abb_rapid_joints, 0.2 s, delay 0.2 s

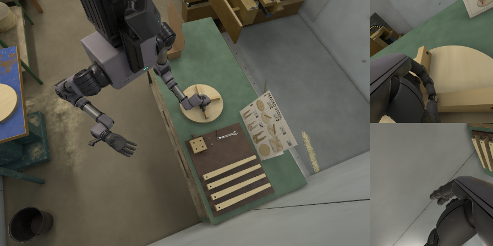R joints -50 15 135 0 25 -172, 310 -285 1374, 53 17 83, 81 18 -56, 96, tips 15 -12 123, 26 105 124, 5 106 125, -16 106 122, -40 102 103. L joints -15 3 85 -36 -73 101, 288 394 926, -1 0 -100, -2 -100 0, 2, tips 15 -33 108, 22 -55 109, 5 -43 72, -11 -40 64, -27 -38 58. Torso joints 738. Base. Camera 717 -311 2409, -26 31 -92, 67 74 5
T_ROB_R: MoveAbsJ [-49.9,15.3,134.7,0.1,25.4,-172.3], vmax, fine, tool0;
T_ROB_R: g_MoveTo 96.0;
T_ROB_R: Set_thumb [15.1,-12.1,123.1];
T_ROB_R: Set_index [25.9,105.4,124.4];
T_ROB_R: Set_middle [5.0,106.3,125.3];
T_ROB_R: Set_ring [-16.1,106.2,121.7];
T_ROB_R: Set_little [-39.7,102.0,103.2];
T_ROB_L: MoveAbsJ [-15.1,2.6,84.7,-36.1,-73.4,101.3], vmax, fine, tool0;
T_ROB_L: g_MoveTo 1.7;
T_ROB_L: Set_thumb [15.5,-32.5,107.9];
T_ROB_L: Set_index [21.6,-55.0,109.3];
T_ROB_L: Set_middle [5.0,-43.4,71.7];
T_ROB_L: Set_ring [-11.3,-40.0,63.8];
T_ROB_L: Set_little [-27.1,-37.9,57.9];
Set_torso [738.3];
Set_base [0.0,0.0,0.0];

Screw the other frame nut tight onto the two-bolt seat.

T_ROB_R: MoveAbsJ [-50.0,15.3,134.7,0.3,25.4,-172.5], vmax, fine, tool0;
T_ROB_R: Set_thumb [15.0,-12.0,123.1];
T_ROB_R: Set_ring [-16.1,106.2,121.8];
T_ROB_L: MoveAbsJ [-27.3,11.9,92.4,-22.0,-38.5,57.0], vmax, fine, tool0;
T_ROB_L: g_MoveTo 0.0;
T_ROB_L: Set_thumb [16.4,-40.3,104.9];
T_ROB_L: Set_index [21.6,-47.0,105.2];
T_ROB_L: Set_middle [5.0,-43.5,67.0];
T_ROB_L: Set_ring [-11.4,-40.0,59.5];
T_ROB_L: Set_little [-27.1,-37.9,55.1];
Set_base [0.0,0.1,0.0];
